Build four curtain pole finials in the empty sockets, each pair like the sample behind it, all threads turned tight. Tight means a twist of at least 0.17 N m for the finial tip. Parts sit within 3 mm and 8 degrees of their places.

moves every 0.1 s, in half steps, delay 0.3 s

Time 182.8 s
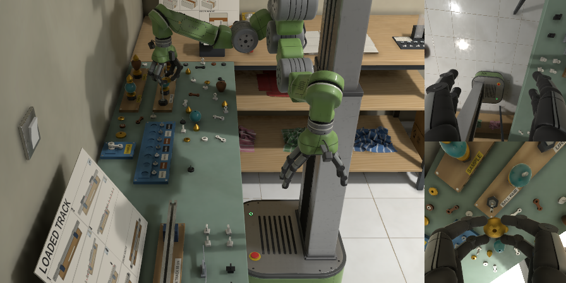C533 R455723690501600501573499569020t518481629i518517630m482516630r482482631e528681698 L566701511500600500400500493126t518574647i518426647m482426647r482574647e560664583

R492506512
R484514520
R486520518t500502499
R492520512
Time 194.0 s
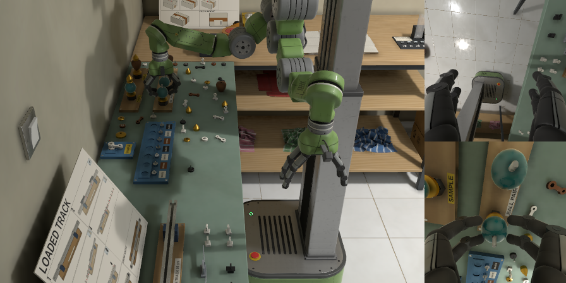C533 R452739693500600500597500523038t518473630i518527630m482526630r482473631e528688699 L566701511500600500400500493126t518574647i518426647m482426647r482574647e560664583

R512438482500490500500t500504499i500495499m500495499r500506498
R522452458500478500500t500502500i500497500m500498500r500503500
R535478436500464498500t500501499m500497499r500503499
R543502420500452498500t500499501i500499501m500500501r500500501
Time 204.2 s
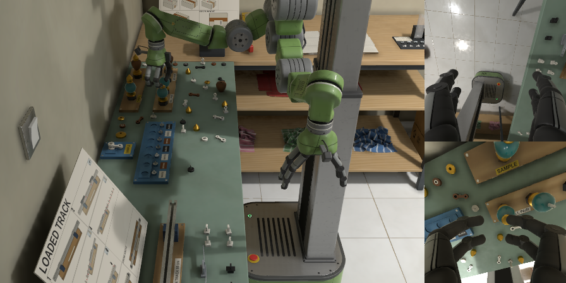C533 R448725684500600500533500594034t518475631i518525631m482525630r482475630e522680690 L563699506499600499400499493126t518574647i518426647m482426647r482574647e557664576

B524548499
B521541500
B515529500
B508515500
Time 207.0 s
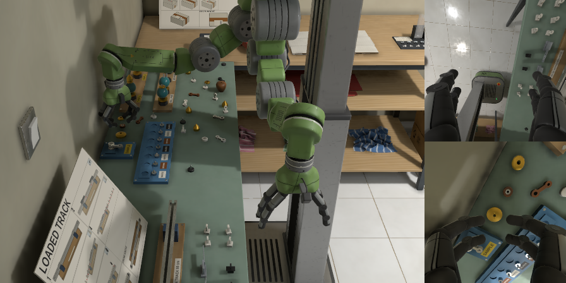C533 R419739640500600500584500555032t518477630i518525631m482525630r482475630e494680656 L549701475500600500400500493126t518574647i518426647m482426647r482574647e543664547

R490534506
R490552506
R490562506t500496501
R490554506
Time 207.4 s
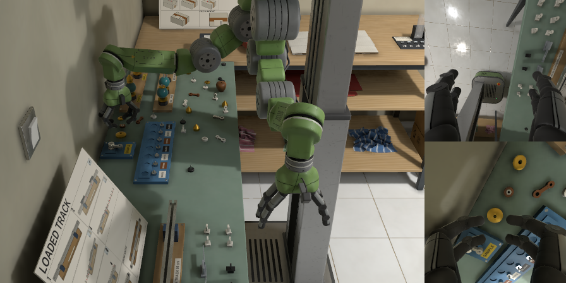C533 R419742640499600500583501555033t518476630i518525631m482525630r482475630e494681656 L549701475500600500400500493126t518574647i518426647m482426647r482574647e542664547

R490536506t500501500i500497500m500497500r500503500
R490518504t500508500i500492500m500492500r500508500
R490510504t500512500i500488500m500488500r500512500
Rt500510500i500489500r500511500
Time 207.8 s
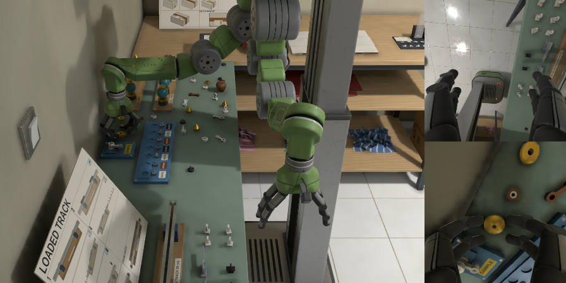C533 R419752640498600500583502555034t518475631i518525631m482524630r482475630e495683656 L549701475500600500400500493126t518574647i518426647m482426647r482574647e542664547

Rt500497499i500499499m500499499r500501499
Rt500498497i500496496m500495496r500502497
Rt500500496i500493494m500492494r500505495
R494498504500500498500i500494496m500493496
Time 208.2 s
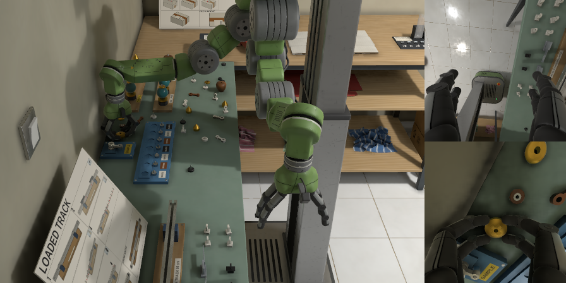C533 R418753640499600500583500555018t518484632i518518632m482519632r482484631e493682655 L548701475500600500400500493126t518574647i518426647m482426647r482574647e542664547

Ri500494497r500506497
Rt500501499
hold
hold
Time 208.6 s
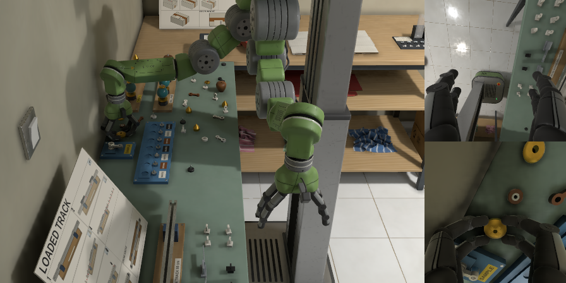C533 R418753640499600500584501555019t518483629i518517630m482518630r482483630e493683656 L548701475500600500400500493126t518574647i518426647m482426647r482574647e542664547

R492478504
R494458508
R500436522
R508426540
R521434568
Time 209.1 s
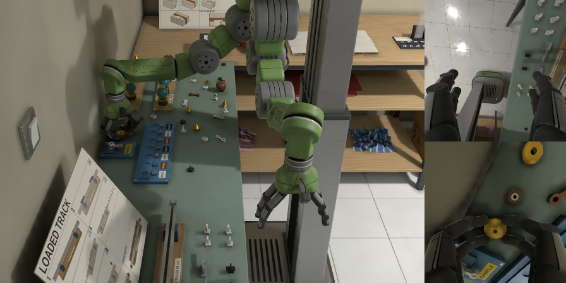C533 R418750640500600500583500555018t519483630i518517630m482518630r482483630e494682656 L548701475500600500400500493126t518574647i518426647m482426647r482574647e542664547

R535450594i500495498
R541458606r500507497
R541460608
R541462606
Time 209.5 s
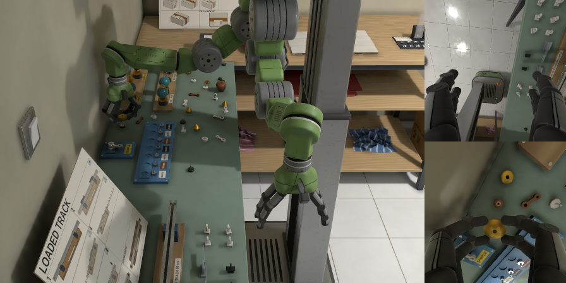C533 R422738653500600500584500555019t519482630i518517629m482517630r482482630e498683661 L548701475500600500400500493126t518574647i518426647m482426647r482574647e542663547

R539462606
R541462606
R541462608
R541464608
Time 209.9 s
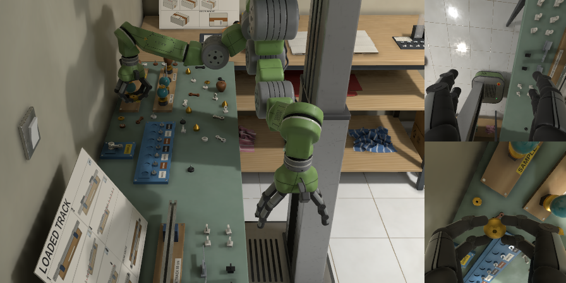C533 R430730675500600500584500555019t519482630i518517629m482517630r482482630e505683668 L548700475500600500400500493126t518574647i518426647m482426647r482574647e542663547

R541466608
R543476610
R543488610
R543498610i500496498
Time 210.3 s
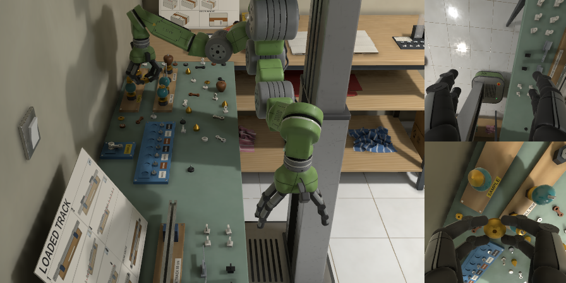C533 R438723697500600500584500555019t519482630i518517629m482517630r482482630e509680675 L548700475500600500400500493126t518574647i518426647m482426647r482574647e542663547

R541502610
R541502606
R539502598
R531500578
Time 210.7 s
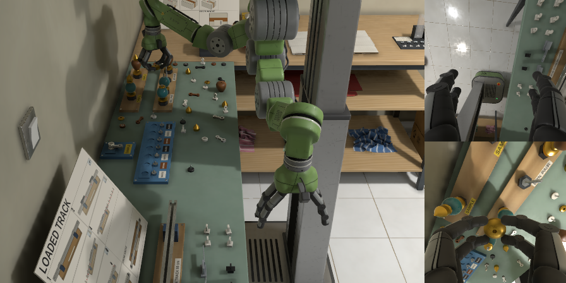C533 R446722719500600500584500555019t519482630i518517629m482517630r482482630e511678682 L548700475500600500400500493126t518574647i518426647m482426647r482574647e542664547

R522500554
R512498526
R504498508
hold
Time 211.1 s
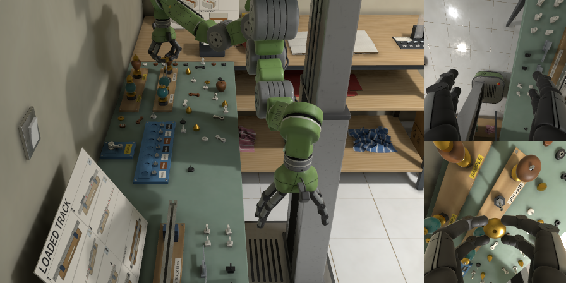C533 R453723736501600499584500555019t519482630i518517629m482517630r482482630e511677689 L548700475500600500400500493126t518574647i518426647m482426647r482574647e542663547

hold
hold
hold
R496508514
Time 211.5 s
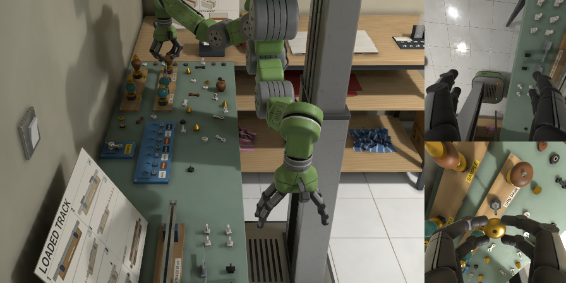C533 R453722737501600500584500555019t519482630i518517629m482517630r482482630e511676690 L548700475500600500400500493126t518574647i518426647m482426647r482574647e542664547

R492516524
R494522520
R498522510
R502518502
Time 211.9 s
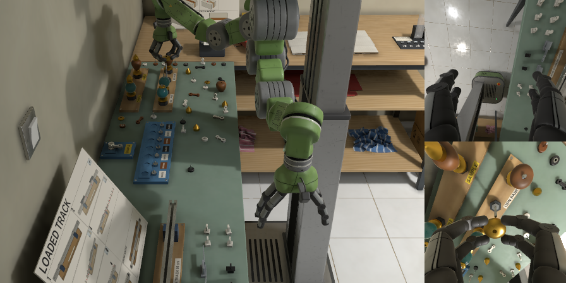C533 R452724740501600500584499555019t519482630i518517629m482517630r482482630e509676691 L548700475500600500400500493126t518574647i518426647m482426647r482574647e542664547

R502516500
R502526500
R502538500
R502556500
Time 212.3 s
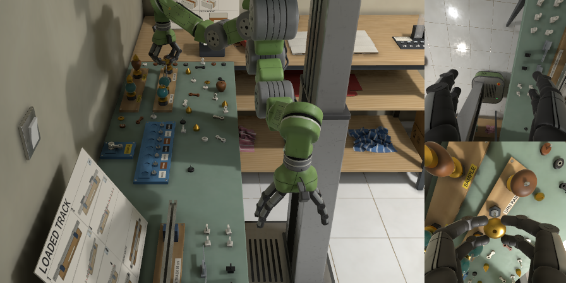C533 R452729741501600500584499555019t519482630i518517629m482517630r482482630e509678692 L548700475500600500400500493126t518574647i518426647m482426647r482574647e542664547

R502564500
R502556500
R502538500i500497499m500496498r500506497
R502518500t500500499i500499499m500499499r500502499
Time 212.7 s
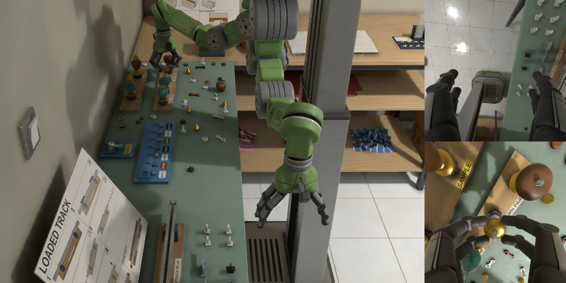C533 R452740741501600500584499555019t519482630i518517629m482517630r482482630e510681691 L548700475500600500400500493126t518574647i518426647m482426647r482574647e542664547

R502506500t500499500i500501500m500501500r500499500
Rt500498500
Rt500498500i500502500m500503500r500497500
Rt500496500i500504500m500504500r500496500
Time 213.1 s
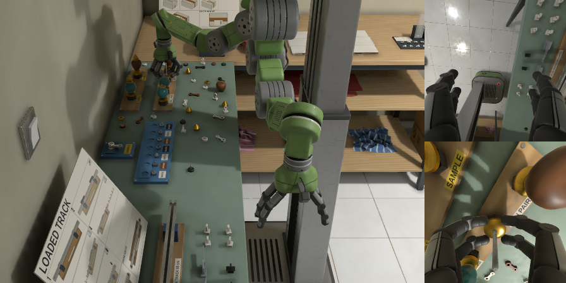C533 R452745741501600500584499555019t519482629i518517629m482517630r482482630e510683691 L548700475500600500400500493126t518574647i518426647m482426647r482574647e542664547

Rt500497501i500504501m500504501
Ri500504501m500503501
Rr500499501
hold
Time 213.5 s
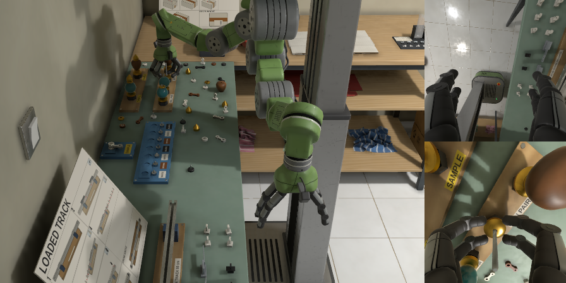C533 R452745741501600500584499555025t519479629i518519630m482520630r482479630e510683691 L548700475500600500400500493126t518574647i518426647m482426647r482574647e542664547

Rm500501500
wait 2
R502480500
R502458500
R502430500
R504416500500504500500
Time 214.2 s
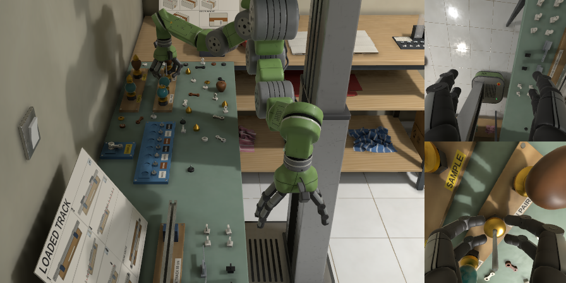C533 R452744741501600500584499555029t519477630i518522630m482523630r482478631e510683691 L548700475500600500400500493126t518574647i518426647m482426647r482574647e542664547

R508422500500518500500
R512444502500534500500
R518468502498550498500
R522486502498562498500
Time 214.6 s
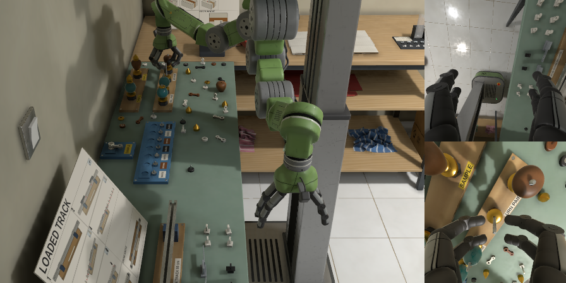C533 R452729741500600501586500551029t519477630i518522630m482523630r482478631e510679691 L548700475500600500400500493126t518574647i518426647m482426647r482574647e542664547

R524496504500568500500
R526498504500570500500
R528500504500572500500
R526500502500572500500
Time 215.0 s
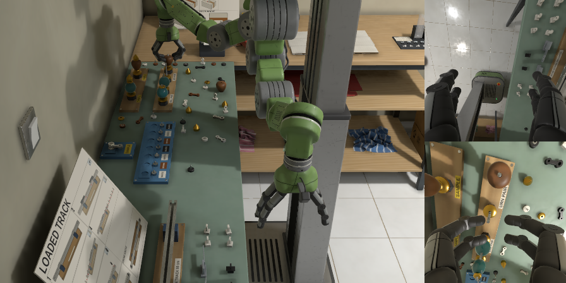C533 R456725741500600500599500511029t519477630i518522630m482523630r482478631e512679691 L548700475500600500400500493126t518574647i518426647m482426647r482574647e542664547

R524500502500570498500
R526500502498570498500
R526502502500570500500
R526506502500572500500
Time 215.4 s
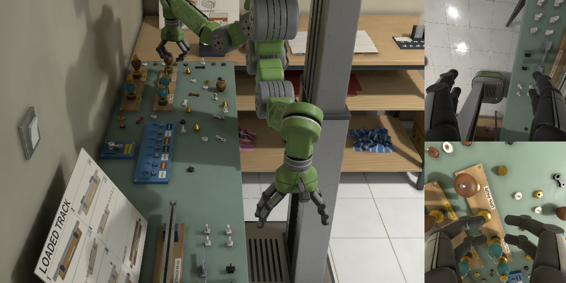C533 R461725742500600500592500460029t519477630i518522630m482523630r482478631e514681690 L548700475500600500400500493126t518574647i518426647m482426647r482574647e542664547

R524508502500570500500
R524508504500570500500
R526508504500572500500
R526510504500572500500
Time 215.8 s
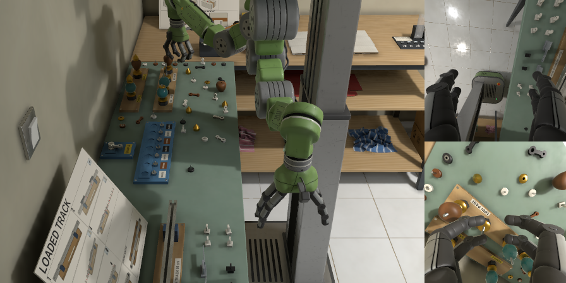C533 R466726743500600500560500420029t519477630i518522630m482523630r482478631e517684689 L548700475500600500400500493126t518574647i518426647m482426647r482574647e542664547

R526510502500570500500
R524510502500570500500
R524510502498572500500
R526510504498572500500
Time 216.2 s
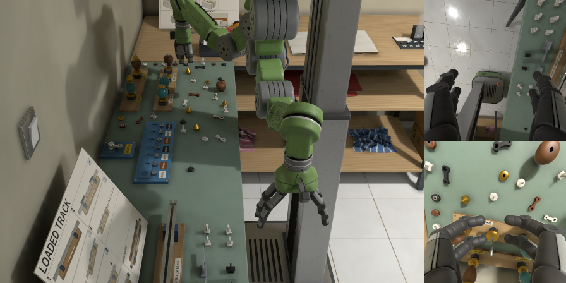C533 R471728743500600500513500401029t519477630i518522630m482523630r482478631e520687688 L548700475500600500400500493126t518574647i518426647m482426647r482574647e542664547

R526512504500570500500
R526512502500570498500
R524512502500572498500
R524510502500572500500
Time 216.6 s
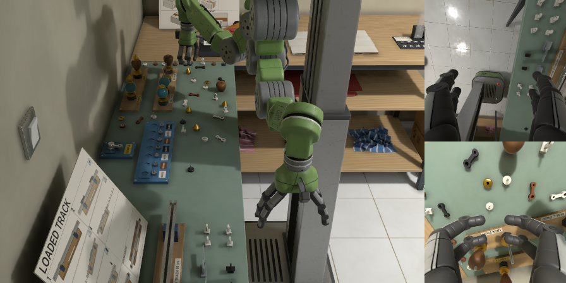C533 R476730744499600500462499407029t519477630i518522630m482523630r482478631e523690687 L548700475500600500400500493126t518574647i518426647m482426647r482574647e542664547

R524510504500570500500
R526510504500570500500
R526510504500572500500
R526512502500572500500
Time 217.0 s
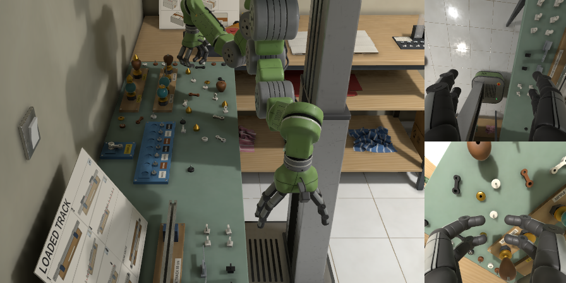C533 R481733745500600500421499438029t519477630i518522630m482523630r482478631e525693686 L548700475500600500400500493126t518574647i518426647m482426647r482574647e542664547

R524512502500570500500
R524512502500570500500
R524510504500572500500
R526510502500572500500
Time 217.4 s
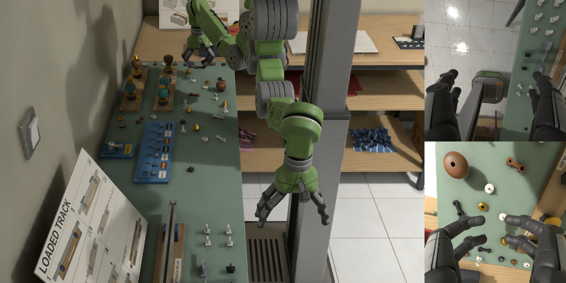C533 R487735745499600500401499485029t519477630i518522630m482523630r482478631e528695684 L548700475500600500400500493126t518574647i518426647m482426647r482574647e542664547

R526510502500572500500
R526512502500570500500
R524510504500568500500
R522510502500564500500
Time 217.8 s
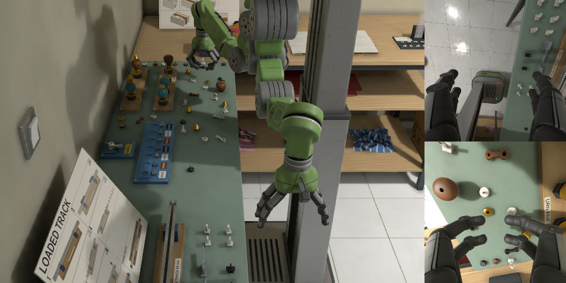C533 R492737746499600500407499536029t519477630i518522630m482523630r482478631e530696682 L548700475500600500400500493126t518574647i518426647m482426647r482574647e542664547

R516506502500552500500
R512506500500534500500
R506502502500518500500
hold
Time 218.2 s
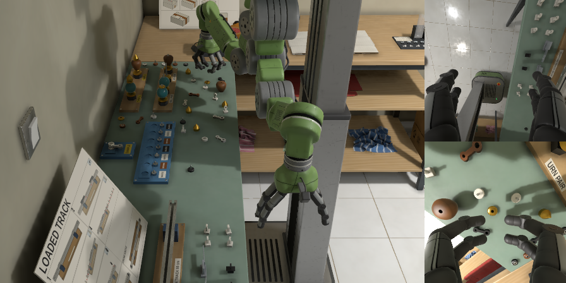C533 R496740746499600500432499573029t519477630i518522630m482523630r482478631e532697681 L548700475500600500400500493126t518574647i518426647m482426647r482574647e542664547

hold
hold
R504516498
R508534496
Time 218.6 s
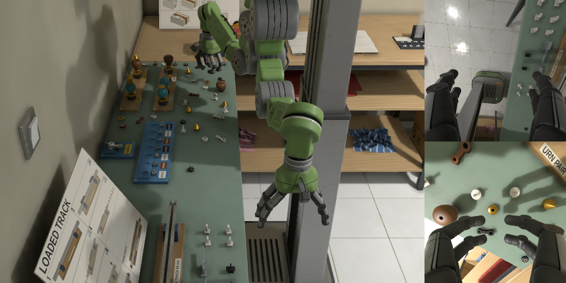C533 R497740746499600501438499579029t519477630i518522630m482523630r482478631e532697681 L548700475500600500400500493126t518574647i518426647m482426647r482574647e542664547

R506548496
R504554498
R502546498
R502532500
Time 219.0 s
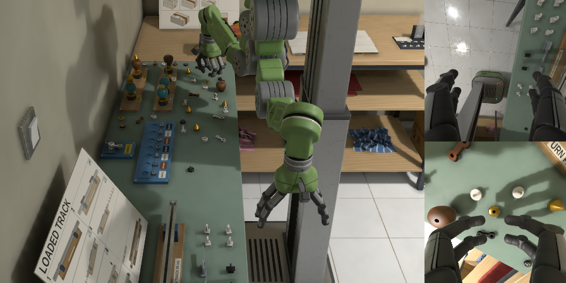C533 R498746746500600500438500578029t519477630i518522630m482523630r482478631e533698679 L548700475500600500400500493126t518574647i518426647m482426647r482574647e542664547

R500516500
hold
hold
Rt500503500i500497500m500497500r500503500
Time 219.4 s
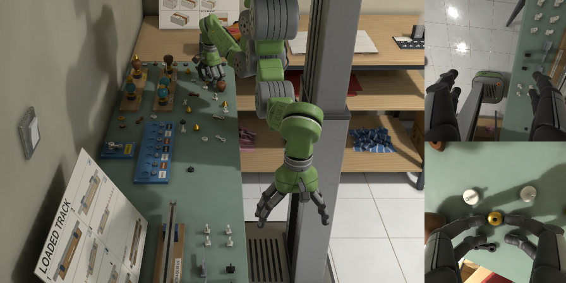C533 R498753746500600500438500578029t519477630i518522630m482523630r482478631e533699678 L548700475500600500400500493126t518574647i518426647m482426647r482574647e542664547

Rt500505500i500492500m500492500r500505500
Rt500505500i500493500m500490500r500505500
Rm500495500r500505500
Rt500498500i500501500m500496500r500505500
Ri500499500m500499500r500502500
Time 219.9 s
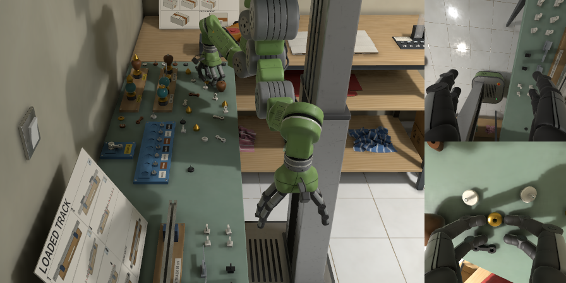C533 R498753746500600500438499578022t519481630i518518631m482519631r482481631e534699678 L548700475500600500400500493126t518574647i518426647m482426647r482574647e542664547

Rt500501499i500496498m500497498r500502498
Rt500505498i500491497m500493497r500505497
Rt500507497i500490495m500491496r500507496
Ri500491496
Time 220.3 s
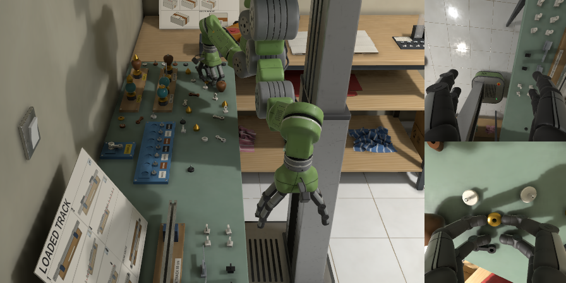C533 R498753746499600501438499578021t519480630i518517631m482513630r482485630e534699678 L548700475500600500400500493126t518574647i518426647m482426647r482574647e542664547

Rt500506498i500492497m500496499r500504499
Rm500499500r500501500
hold
R502498500t500504499i500493498m500501501r500499501
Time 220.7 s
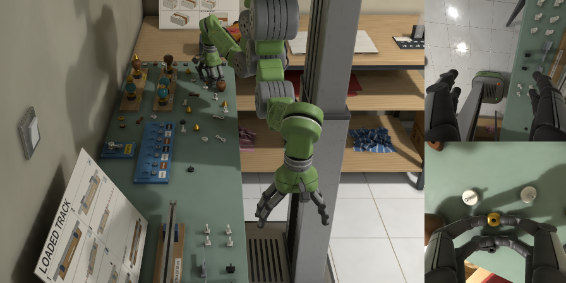C533 R498753746499600501438499578017t519482630i518515631m482506627r482491627e534699678 L548700475500600500400500493126t518574647i518426647m482426647r482574647e542664547

R500482500
R494462500500498500500
R472442502500492500500
R448432504500486500500t500506496i500493496m500499499r500501499
R422432505500478500500i500492496m500498499r500502499
R406440505498472500500
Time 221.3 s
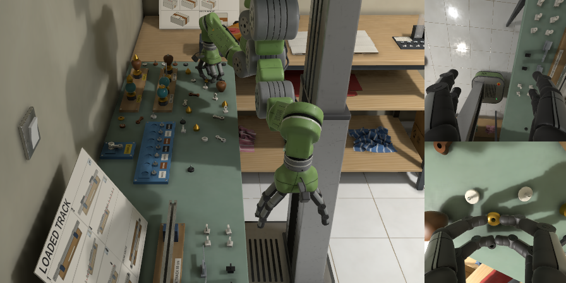C533 R497748746499600501437499578017t519481631i518514631m482506628r482491628e532698679 L548700475500600500400500493126t518574647i518426647m482426647r482574647e542664547

R396446507498470500500i500493497
R394446507500470500500
R400448507500470500500m500500499
R408450505500472502500m500501500r500500501
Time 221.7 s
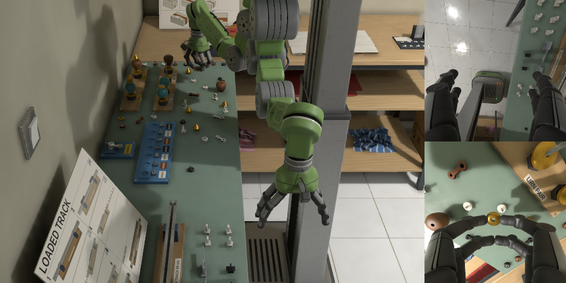C533 R480735747500600500425499566017t519481631i518514631m482506628r482491628e522693689 L548700475500600500400500493126t518574647i518426647m482426647r482574647e542664547

R428460503500478502500t500505497i500494497
R450472502500486502500
R476486502500492502500
R494494500
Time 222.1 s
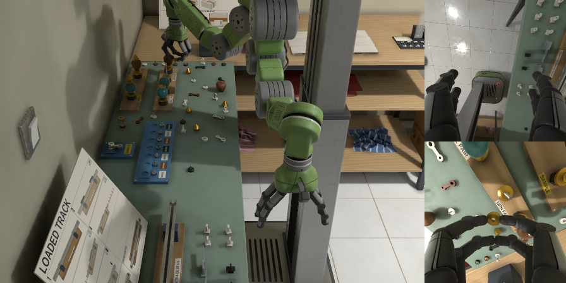C533 R459724748500600500413500549017t519481631i518514631m482506627r482491628e509686697 L548700475500600500400500493126t518574647i518426647m482426647r482574647e542664547

hold
hold
hold
hold
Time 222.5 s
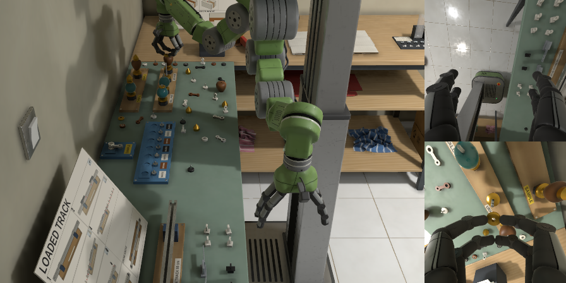C533 R454722749499600500410499545017t519481631i518514631m482507628r482491629e507684698 L548700475500600500400500493126t518574647i518426647m482426647r482574647e542664547

R502500500494500494500
R500500502488500490500
R500500502486500488500
R500500502488500490500
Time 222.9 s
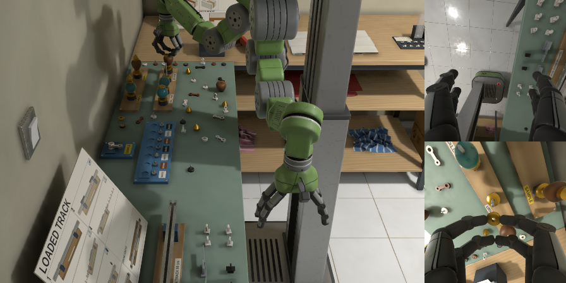C533 R454722748501600499411501545017t519481631i518514631m482507628r482491629e506684698 L548700475500600500400500493126t518574647i518426647m482426647r482574647e542664547

R502498500492500494500
hold
hold
hold
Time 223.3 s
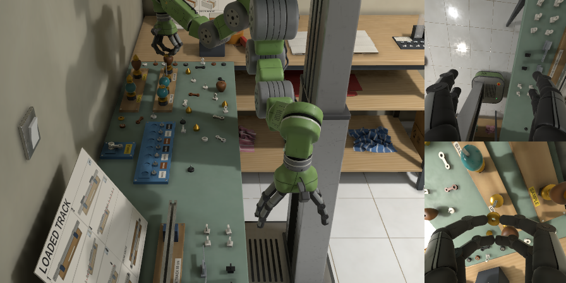C533 R454723749508599490411512544017t519481631i518514631m482507628r482491629e502679702 L548700475500600500400500493126t518574647i518426647m482426647r482574647e542664547

hold
hold
hold
hold
R502498498
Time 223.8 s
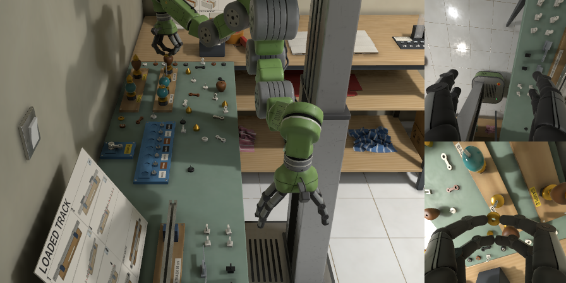C533 R454722749508599490411512544017t519481631i518514631m482507628r482491629e502679702 L548700475500600500400500493126t518574647i518426647m482426647r482574647e542664547

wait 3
R498508488t500506496i500494498m500499500r500501499
R494518476
R494522480
R498522490
R500518498
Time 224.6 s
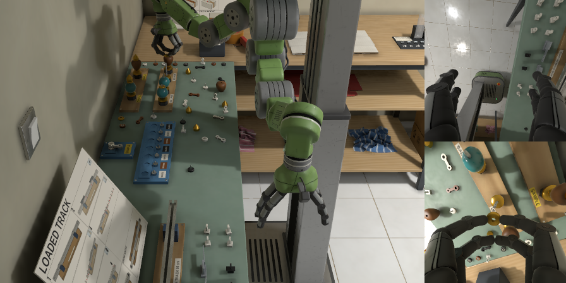C533 R454724747508599490411512544017t519482631i518515631m482506628r482491628e503680701 L548700475500600500400500493126t518574647i518426647m482426647r482574647e542664547

R502516500
R502518500
R502526498
R502540498
